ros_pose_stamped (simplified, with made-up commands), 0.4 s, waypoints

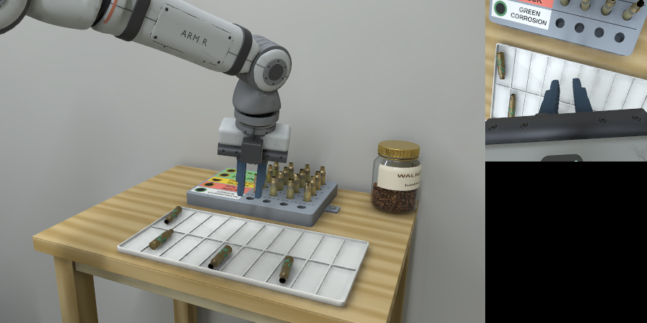R 547 146 84, 5 26 -97, 84 -54 -10, 19. Camera 208 -501 355, 43 86 -29, 89 -45 0
pose: {position: {x: 0.5472, y: 0.1464, z: 0.0842}, orientation: {x: -0.874, y: -0.468, z: -0.085, w: 0.101}}
gripper: {position: 0.0193}

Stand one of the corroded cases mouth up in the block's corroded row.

pose: {position: {x: 0.4440, y: 0.1690, z: 0.0713}, orientation: {x: -0.906, y: -0.407, z: 0.117, w: -0.012}}
